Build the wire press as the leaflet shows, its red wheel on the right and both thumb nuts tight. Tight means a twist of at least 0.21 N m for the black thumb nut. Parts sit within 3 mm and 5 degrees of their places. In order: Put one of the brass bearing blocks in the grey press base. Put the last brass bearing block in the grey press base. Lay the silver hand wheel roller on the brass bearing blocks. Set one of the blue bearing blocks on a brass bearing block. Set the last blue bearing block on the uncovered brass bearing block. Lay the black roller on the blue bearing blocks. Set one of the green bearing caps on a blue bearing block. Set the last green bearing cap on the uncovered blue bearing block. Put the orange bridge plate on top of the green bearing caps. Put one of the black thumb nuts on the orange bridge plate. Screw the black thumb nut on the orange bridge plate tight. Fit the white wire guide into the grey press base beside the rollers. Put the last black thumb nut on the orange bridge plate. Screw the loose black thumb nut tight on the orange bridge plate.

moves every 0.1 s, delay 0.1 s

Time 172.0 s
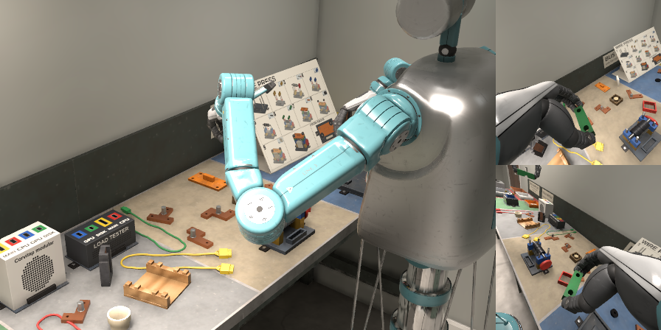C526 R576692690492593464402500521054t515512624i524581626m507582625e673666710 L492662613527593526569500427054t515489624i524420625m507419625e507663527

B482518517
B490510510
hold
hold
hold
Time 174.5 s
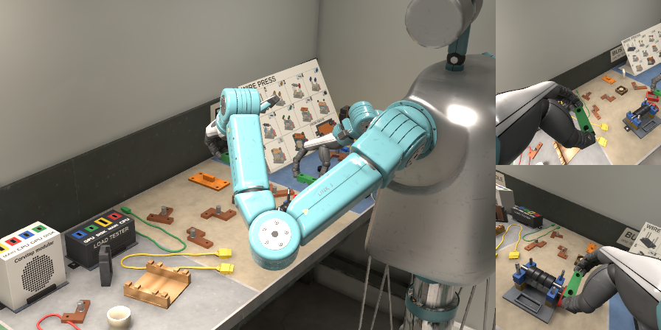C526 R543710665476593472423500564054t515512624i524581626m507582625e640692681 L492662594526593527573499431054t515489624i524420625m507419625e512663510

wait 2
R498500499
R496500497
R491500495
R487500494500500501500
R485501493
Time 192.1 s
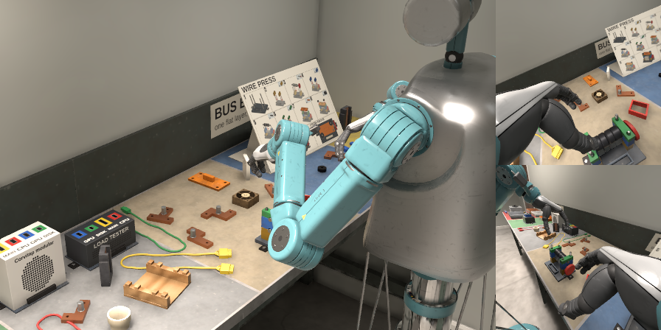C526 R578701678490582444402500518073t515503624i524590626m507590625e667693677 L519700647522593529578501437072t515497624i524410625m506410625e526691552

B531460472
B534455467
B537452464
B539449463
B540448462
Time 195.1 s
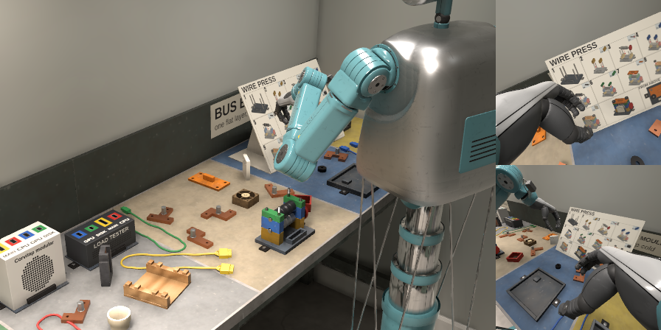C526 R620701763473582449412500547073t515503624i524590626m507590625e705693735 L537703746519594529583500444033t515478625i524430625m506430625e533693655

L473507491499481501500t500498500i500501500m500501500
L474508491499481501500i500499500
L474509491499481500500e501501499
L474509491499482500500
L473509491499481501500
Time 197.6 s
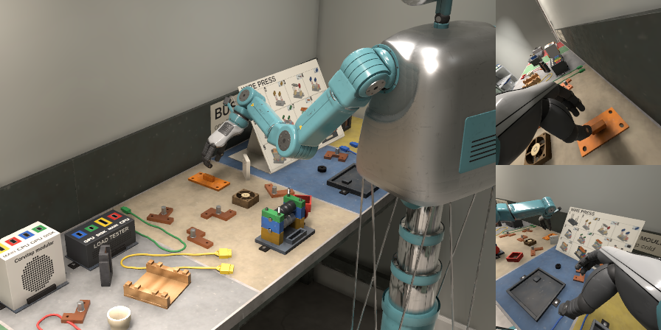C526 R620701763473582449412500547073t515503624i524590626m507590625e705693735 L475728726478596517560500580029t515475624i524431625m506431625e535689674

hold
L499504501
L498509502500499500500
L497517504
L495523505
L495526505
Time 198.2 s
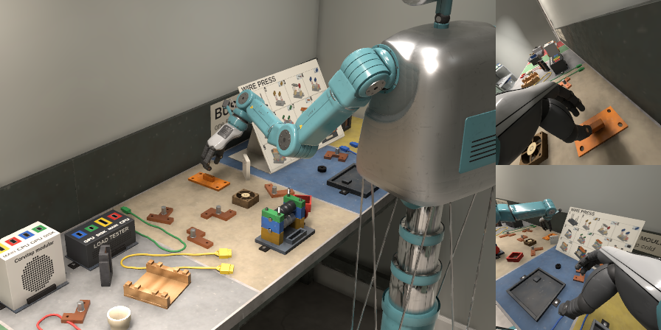C526 R620701763473582449412500547073t515503624i524590626m507590625e705693735 L474732727478596516559500581029t515475624i524431625m506431625e535688676

L495524504
L496518503
L497511502
L499505501
hold
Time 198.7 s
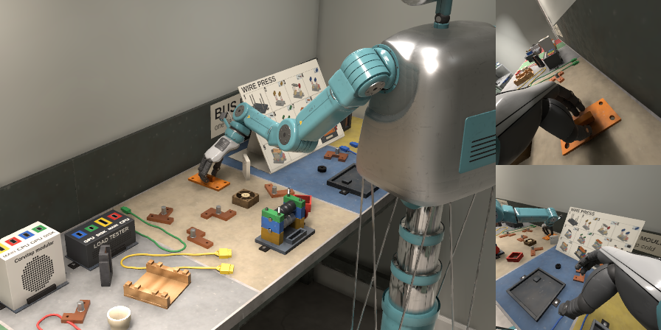C526 R620701763473582449412500547073t515503624i524590626m507590625e705693735 L472742729478596516559500581029t515475624i524431625m506431625e536686680

hold
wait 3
L499500499
hold
hold
hold
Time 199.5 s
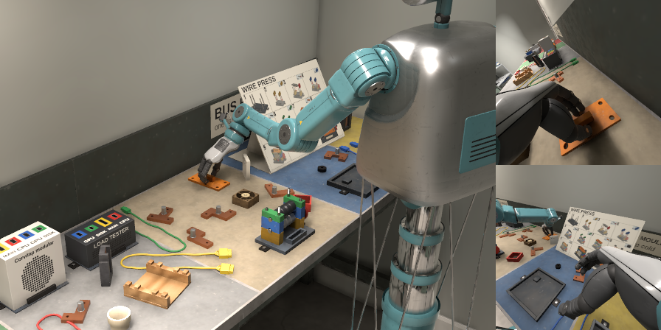C526 R620701763473582449412500547073t515503624i524590626m507590625e705693735 L472743729478596517559500581029t515475624i524431625m506431625e536686680

Lt500495500i500505500m500504500
hold
Lt500495500i500505500m500504500
Lt500495500i500505500m500504500
Li500505500m500504500
Lt500496500i500505500m500504500
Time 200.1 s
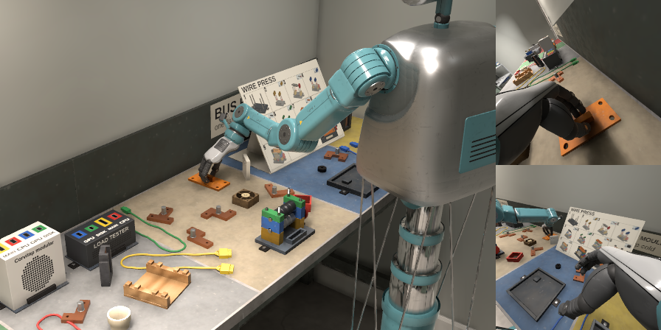C526 R620701763473582449412500547073t515503624i524590626m507590625e705693735 L472743729478596517559500581018t515470625i524436625m506436625e536686680

Lt500495500i500505500m500504500
Lt499500500i500505500m500504500
Li500500499m500504500
Lt500494498i499504499m500501499
Lt502482494i498507497m500505497
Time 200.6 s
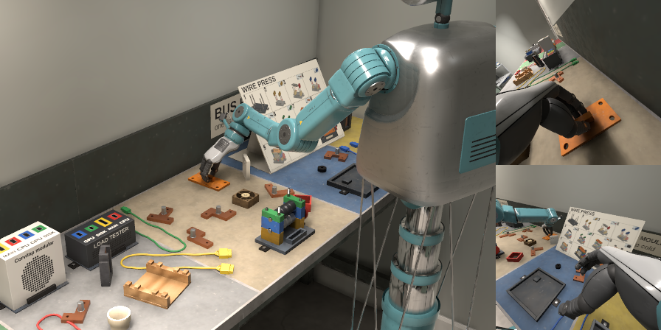C526 R620701763473582449412500547073t515503624i524590626m507590625e705693735 L472743729478596517559500581012t515468625i524441626m506441625e536686680

Lt503474490i498512496m500509495
L500498500t503473489i498514495m499511495
L500496500
L500489500
L500478500e495500494
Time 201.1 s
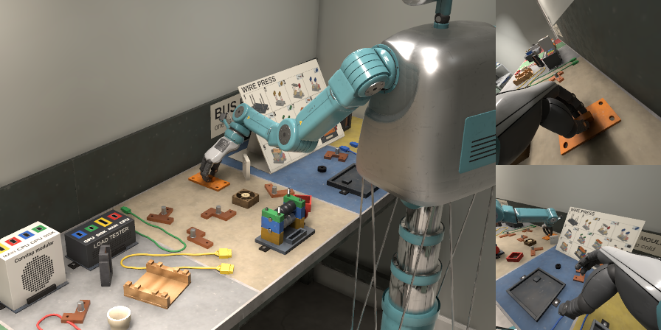C526 R620701763473582449412500547073t515503624i524590626m507590625e705693735 L472743729478596516559500581008t515465624i525442626m506441625e536686680

L501469499500502500500
L503464496500505500500
L504466493500508500500
L506472491500512500500
L508478489500516500500
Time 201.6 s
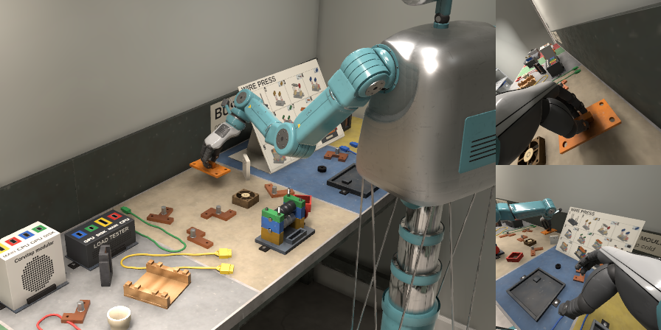C526 R620701763473582449412500547073t515503624i524590626m507590625e705693735 L473728727479596518564500577008t514465624i525442626m506441625e534688674

L510482487500518500500
L510485486500519500500
L510486486500519500500
L510486487500519500500e494501465
L510485487500519500500e493499465
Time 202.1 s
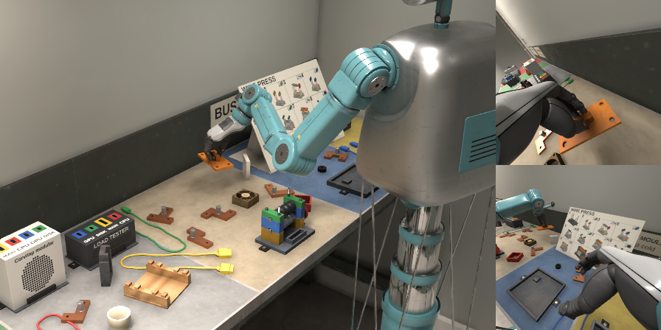C526 R620701763473582449412500547073t515503624i524590626m507590625e705693735 L478720721486596523585500553008t514465624i525442626m506441625e532693657

L511486486500519500500e494498466
L511486485500518500500e495497466
L511487485500518500500t505474489m500512494e494494466
L510487486500519500500
L511488486500519500500
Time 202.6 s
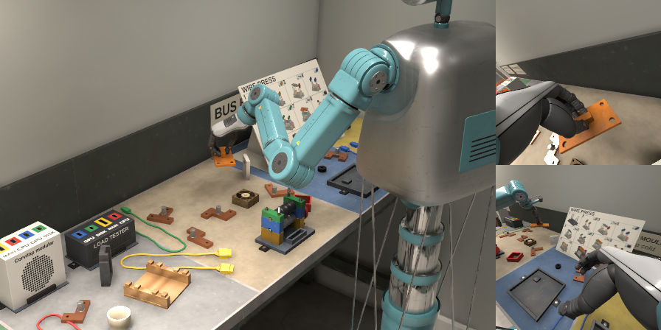C526 R620701763473582449412500547073t515503624i524590626m507590625e705693735 L483713714494596527598500522008t514465624i525442626m506441625e529691639

L511487485500519500500
L511488485500519500500
L511488485500519500500i496514494
L510489485500518500500
L510490487500516500500
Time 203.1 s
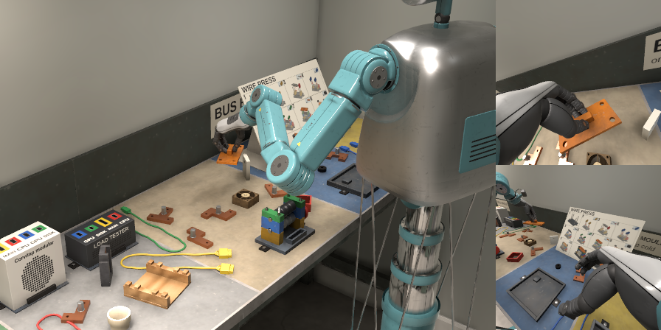C526 R620701763473582449412500547073t515503624i524590626m507590625e705693735 L489708706503596527599500487008t515465624i525442626m506441625e527685621

L508492489500513500500
L506494492500510499500
L504496495500506500500
Lt506475489
hold
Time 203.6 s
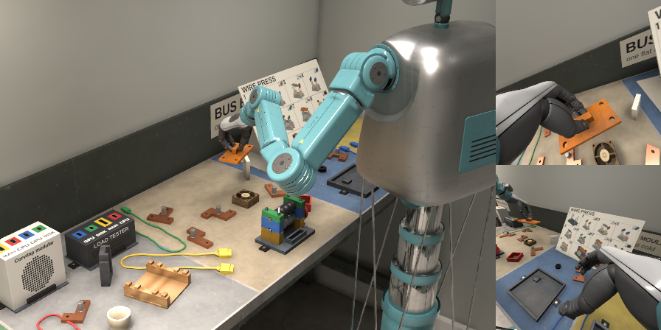C526 R620701763473582449412500547073t515503624i524590626m507590625e705693735 L493705701509596526594500466008t515465624i524442626m506441625e527680611

hold
B499499504
B496494517
B493488534
Lt504475490 B490482549
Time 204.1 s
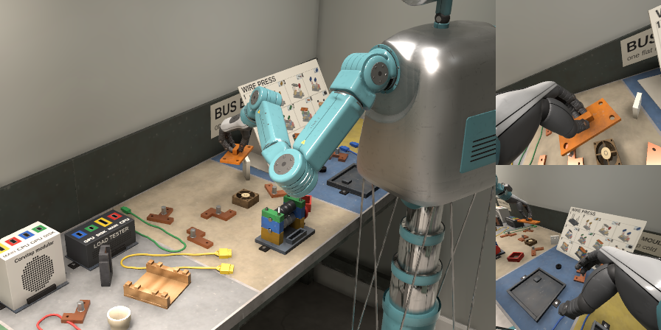C526 R619701763474582449411500545073t515503624i524590626m507590625e705693736 L494705698508596526595500468008t516465624i524442626m506441625e530680609

B488477559
B487475564
B488476564
B489479558
B491483546
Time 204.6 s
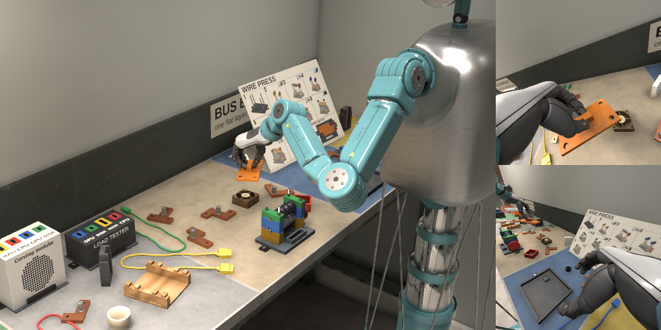C526 R613701760486582444403500525073t515503624i524590626m507590625e701693753 L504705670502596528599501489008t516465624i524442626m506442625e558680591

B494488531
B498495514
hold
hold
hold
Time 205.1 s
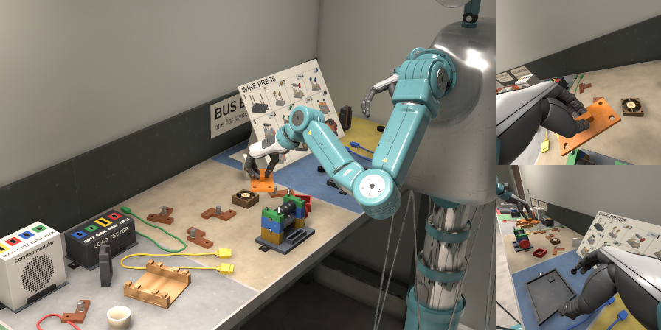C526 R610701759491582443401500515073t515503624i524590626m507590625e699693761 L511705659499596528600501499008t516465624i524442626m506442625e573680585

hold
hold
hold
hold
hold
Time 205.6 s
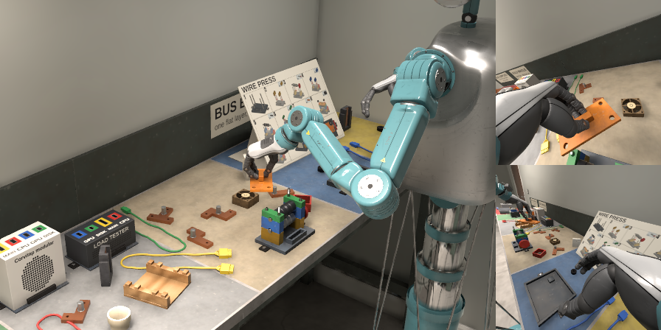C526 R609701759491582443401500515073t515503624i524590626m507590625e699693761 L510705659500596528600501499008t516465624i524442626m506442625e572680585

hold
L501498500500501500500
L501498499500504500500
L502497498500507500500
L503497498501510500500
L505497497501513500500t503475490
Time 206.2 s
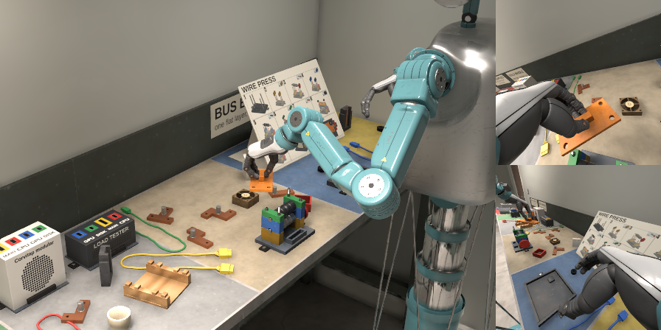C526 R609701759491582443401500515073t515503624i524590626m507590625e699693761 L511704658501596527600500494008t516465624i524442626m506442625e572679583

L506497496500516500500
L506496496500517500500
L505496497501517500500
L506497497501517499500
L506497497501517499500
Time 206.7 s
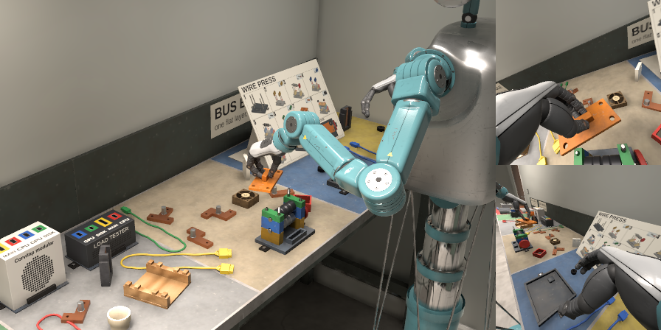C526 R609701759491582443401500515073t515503624i524590626m507590625e699693761 L514703657509596527594501467008t515465624i524442626m506442625e574672577

L505497497501516500500
L504498497500514500500
L503498498500510500500
L502498499500507500500
hold
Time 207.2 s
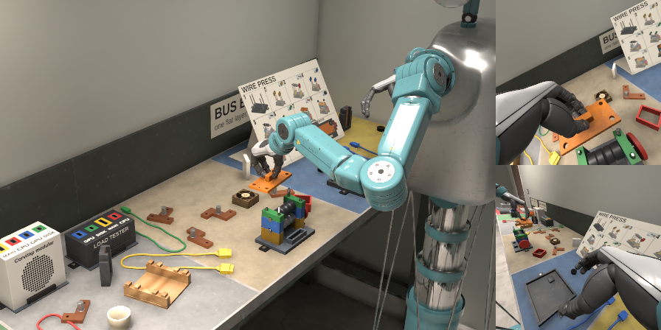C526 R609701759491582443401500515073t515503624i524590626m507590625e699693761 L516703655516596524583500444008t515465624i524442626m506442625e573667573

hold
hold
hold
L501499500
hold
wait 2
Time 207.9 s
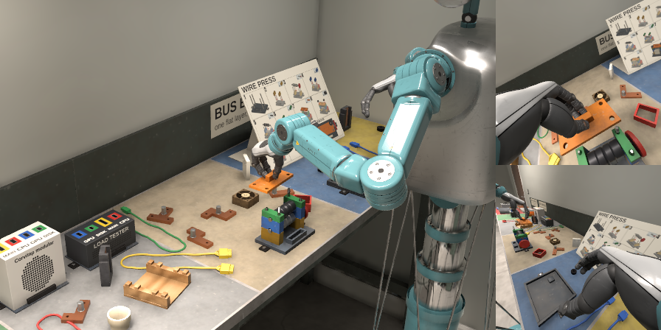C526 R609701759491582443401500515073t515503624i524590626m507590625e699693761 L517703655517596524581500441008t515465624i524442626m506442625e573666573

L502499499
L505500498
L509501495500501500500
L512502493
L515504491499501501500
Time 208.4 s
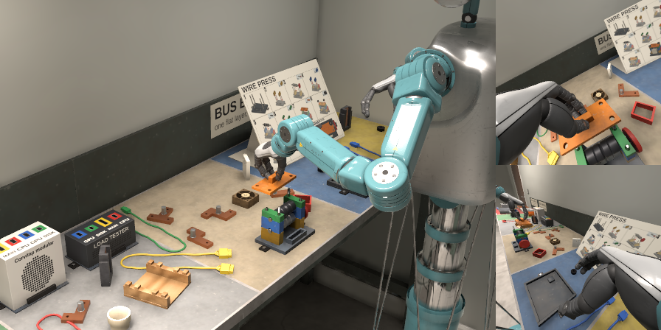C526 R609701759491582443401500515073t515503624i524590626m507590625e699693761 L519704654517596524581500441008t515465624i524442626m506442625e576667572

L516506490499502501500
L513507492
L508507495
L504508497
L501508499
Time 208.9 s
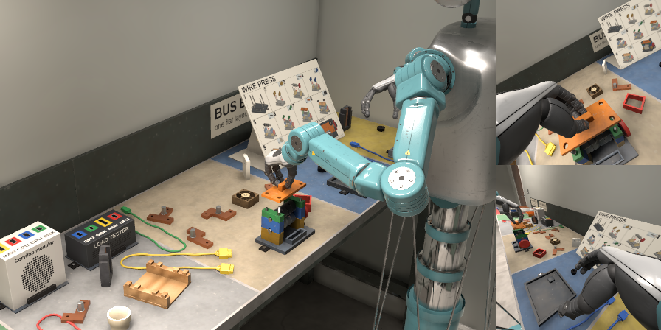C526 R609701759491582443401500515073t515503624i524590626m507590625e699693761 L525708650516596523579501439008t515465624i524442626m506442625e584669570

L500508500
L500507500
L501506500
L500505500
L500504500
